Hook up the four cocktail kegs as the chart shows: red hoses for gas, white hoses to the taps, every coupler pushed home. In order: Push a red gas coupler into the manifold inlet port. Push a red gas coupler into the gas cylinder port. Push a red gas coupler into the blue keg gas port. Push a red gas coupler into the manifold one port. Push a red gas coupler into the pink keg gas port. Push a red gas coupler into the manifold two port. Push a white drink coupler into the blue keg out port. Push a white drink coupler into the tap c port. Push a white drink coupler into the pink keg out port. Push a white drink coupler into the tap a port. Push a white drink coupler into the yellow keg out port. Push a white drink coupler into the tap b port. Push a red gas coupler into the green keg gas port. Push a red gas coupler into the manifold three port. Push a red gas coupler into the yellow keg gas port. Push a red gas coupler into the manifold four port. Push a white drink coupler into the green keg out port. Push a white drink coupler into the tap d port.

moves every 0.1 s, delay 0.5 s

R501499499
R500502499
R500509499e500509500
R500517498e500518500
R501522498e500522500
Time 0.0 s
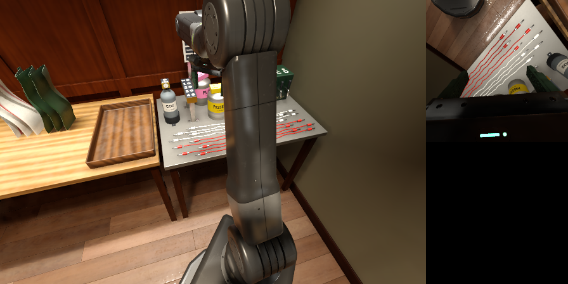C546 R491599411500600500411500546110e506520322 E527546

R501523499e500521501
R501521499e500520501
R501519499e500520500
R500518499e500520500
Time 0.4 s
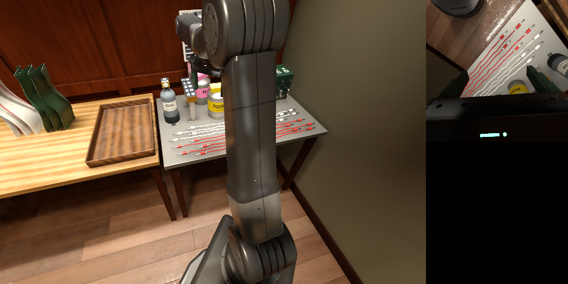C546 R491599411500600500411500546110e506520322 E527546

R500514499e500519499
Re500512499
R501500498
hold
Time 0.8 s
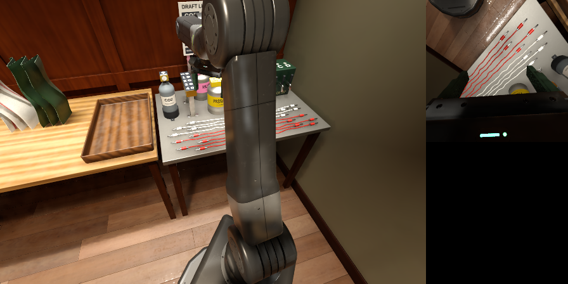C546 R491600411500600500411500546110e506520322 E527546

hold
hold
hold
B504499504
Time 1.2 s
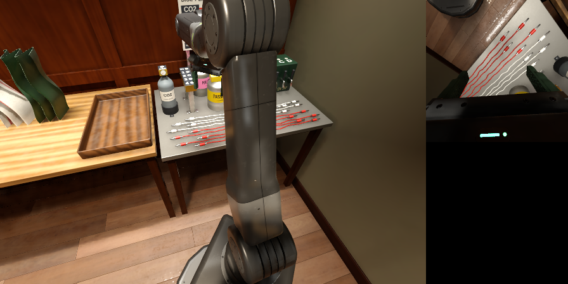C546 R491598411500600500411500546110e506520322 E527546

B512496512
B522493521
R502500501 B531491529
B539489536
B546487544
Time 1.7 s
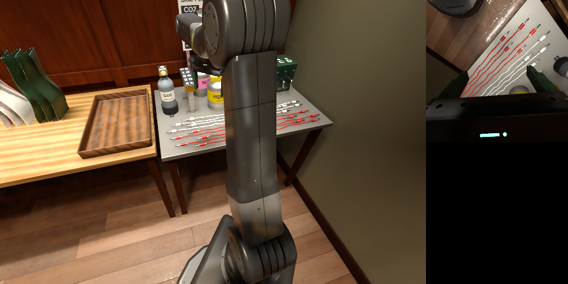C546 R491599411500600500411500546110e506520322 E527546

B552486550
B557485555
B561484558
B564483561
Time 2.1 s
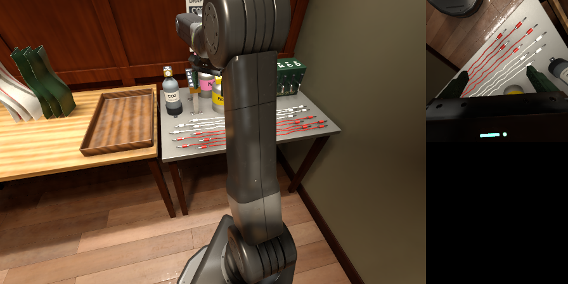C546 R491599411500600500411500546110e506520322 E527546

B565483562
B564483562
B563484560
B560484557
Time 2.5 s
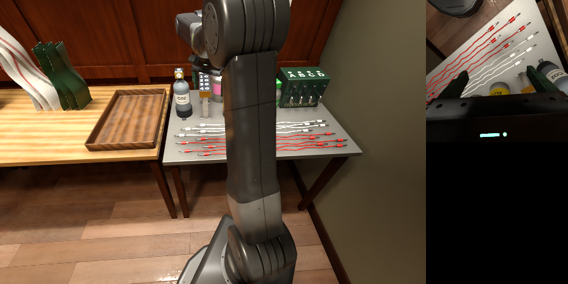C546 R491599411500600500411500546110e506520322 E527546

B556485553
B550486548
B543488542
B536490534
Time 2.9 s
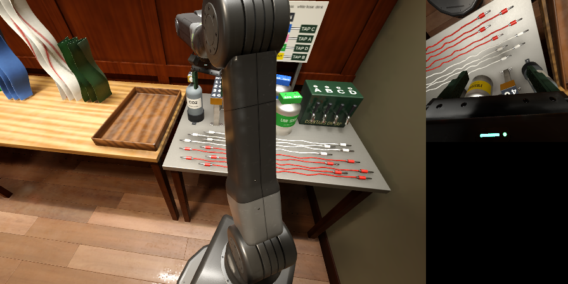C546 R491599411500600500411500546110e505520322 E527546

B527492526
B518495518
B509497509
hold
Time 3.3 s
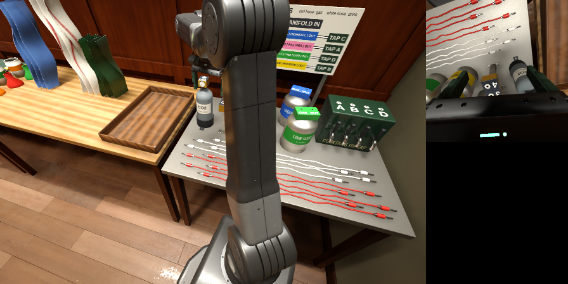C546 R491599411500600500411500546110e505520321 E527546

hold
hold
hold
E497500
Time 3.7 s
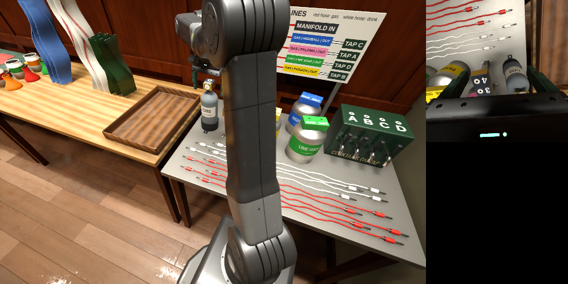C546 R491599411500600500411500546110e505520321 E527546

E479500
E449499
E420498
E404497
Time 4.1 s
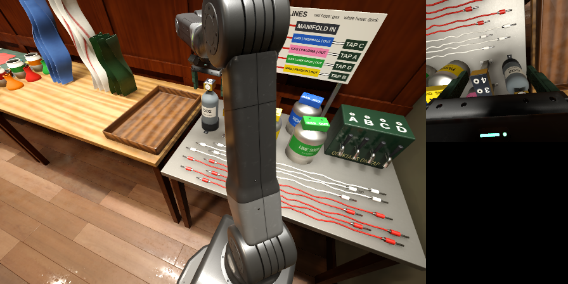C546 R491599411500600500411500546110e506520322 E527546

E408498
E433498
hold
R501499499
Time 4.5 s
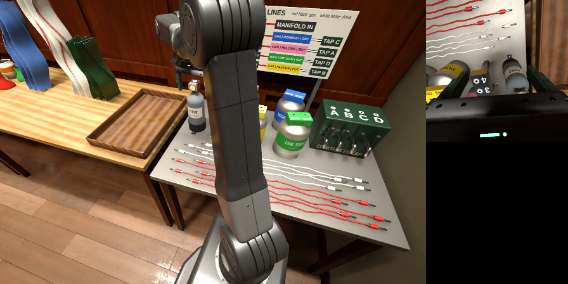C546 R459599407500600500405500530110e489520322 E517546

hold
hold
hold
hold
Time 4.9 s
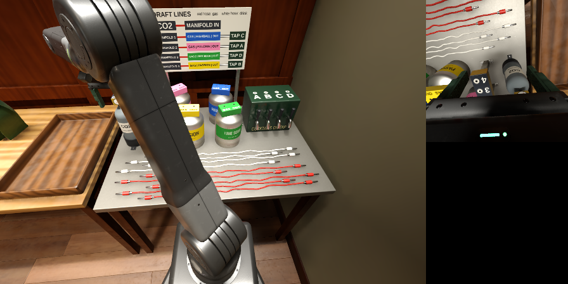C545 R402599386500600500400500497110e458520315 E498545

R504500499500500500460
R517505497500499500460
R532510494499497499460
R544513492497492496460
R548515492495487493460
R550516491494485493460
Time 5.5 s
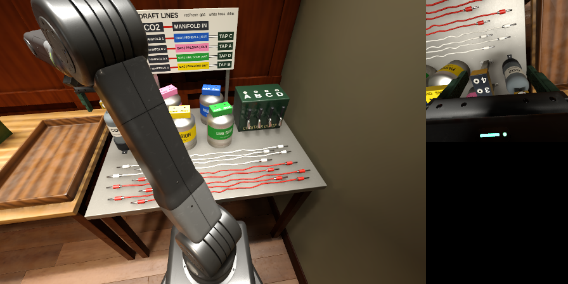C545 R400599384500600500400500496110e457520314 E498545

R552516491494486493460
R553515492495486493469
R552516492495486493500
R552516491495487493500
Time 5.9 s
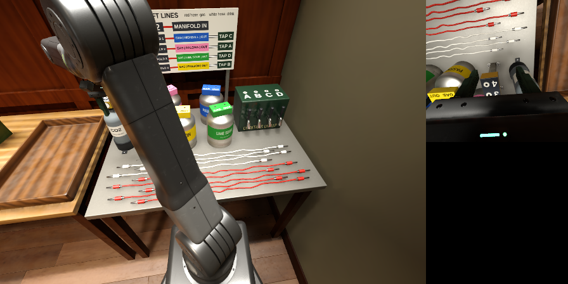C545 R412603383503600498401503489070e462518312 E498545

R551516491495488493500
R551515491495487493500
R552515491495487493500
R552516492495487493500
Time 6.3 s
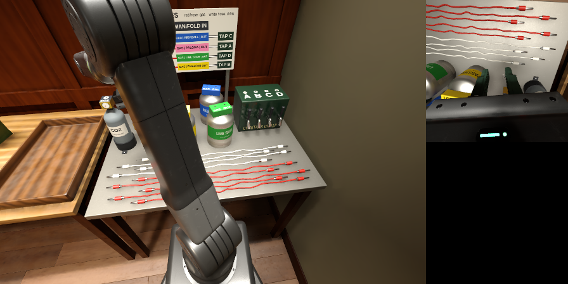C545 R437612379516598491407512464030e470515311 E498545

R551516492495487493500
R551516492496488493500
R551516492496488493500
R551516492495487494500
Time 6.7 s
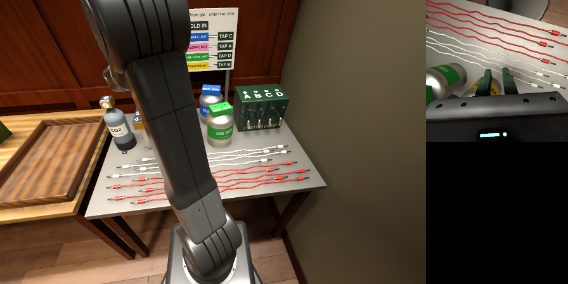C545 R460619375528595487418517446020e475514310 E498545

R551516492495487494500
R551516492496487493500
R551516492496487493500
R550516492496487493500
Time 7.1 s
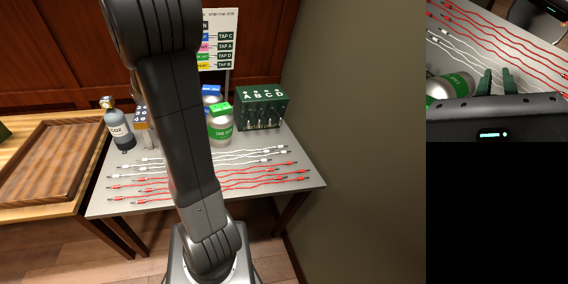C545 R482626371539591486431519430020e478514312 E498545

R550516493496487493500
R550516493495487493500
R551516493495488493500
R551516493496487494500
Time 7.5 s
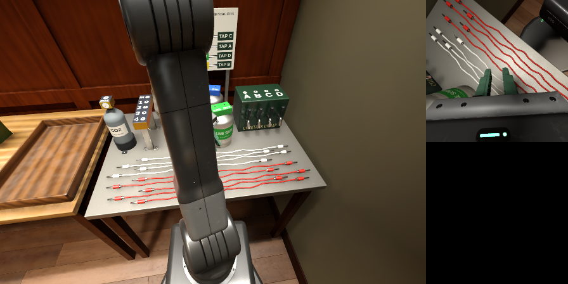C545 R505634368550586488448519416020e482514315 E498545

R550516493496487494500
R550517493496487493500
R549518494496487493500
R549518495495486493500
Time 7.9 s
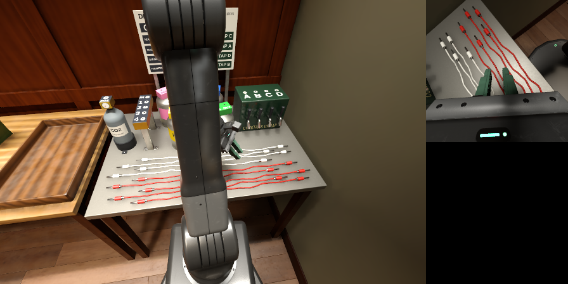C545 R527641364560580492467516407020e488517323 E498545

R549519495495486493500
R548521496496485493500
R545522497496486493500
R539522499497490496500
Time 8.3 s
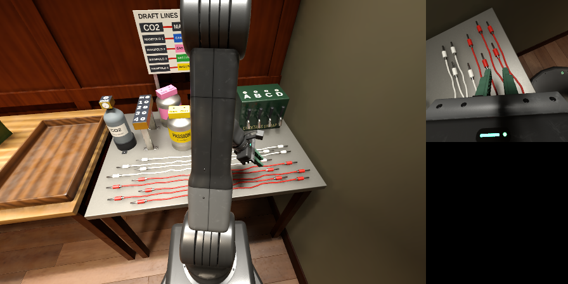C545 R547647361567574498485511402020e499520330 E498545

R531521501499495498500
R518512500
R505503500
hold
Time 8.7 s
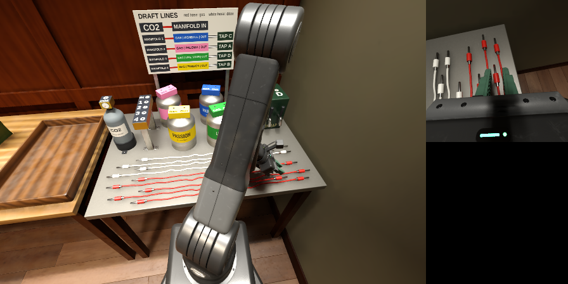C545 R568656359574567507507503400020e523528336 E498545

hold
hold
hold
hold
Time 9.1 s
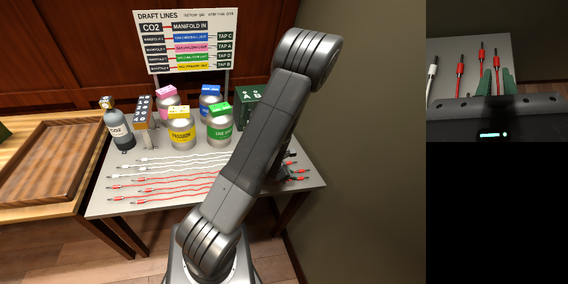C545 R581665359575565512516499401020e540537338 E498545

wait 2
R510506501
R520513503
R520515503
R514513502501500500500
R509511501
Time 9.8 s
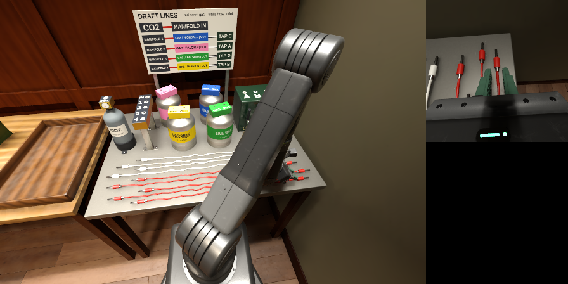C545 R581665359575564512516500401020e540537338 E498545

R506509500
R503505500
hold
hold
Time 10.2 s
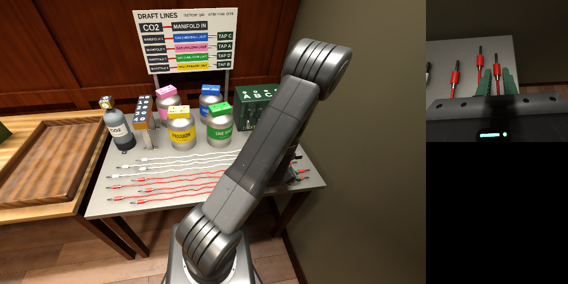C545 R589671360575564512516500401020e548543338 E498545

R499499499500500500480
hold
hold
R499499500
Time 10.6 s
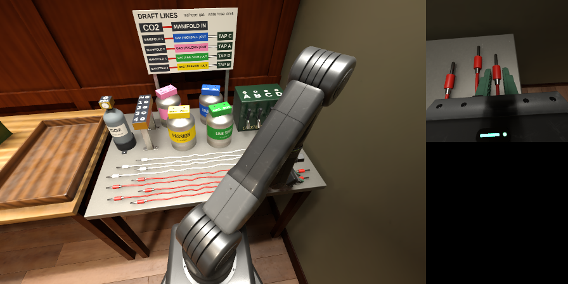C545 R591674361575564513516500401020e551546339 E498545

hold
hold
hold
hold
R498484499
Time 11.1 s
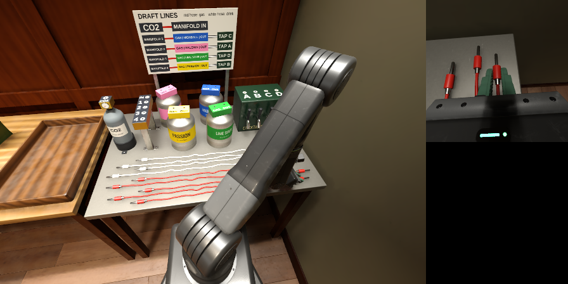C545 R591673361575564512516500401014e551546339 E498545

R496468499
R492457498
R489452498
R485449498500501501500
R483449499501502503500
R481450499502503504500
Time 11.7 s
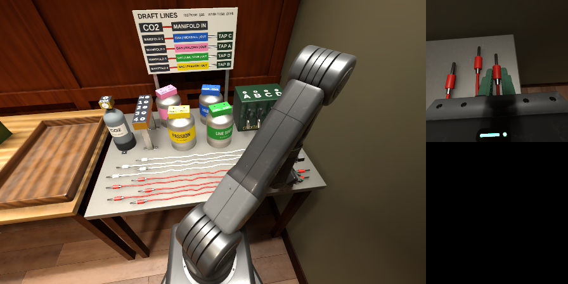C545 R591669360575564513516500401014e546539335 E498545

R480451499502503505500
R478452500502503505500
R477452500502504505500
R475454501502504505500
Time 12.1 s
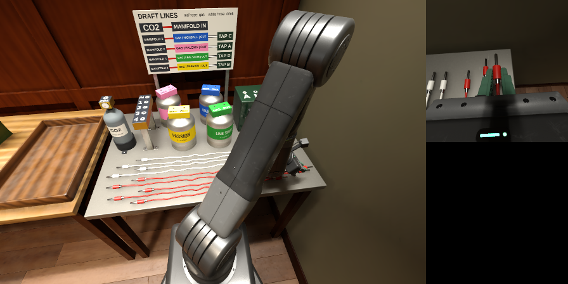C545 R586648360575566512515501401014e526522322 E498545

R473455501502503506500
R472456502501504506500
R470457503501504506500
R468459506502504507500
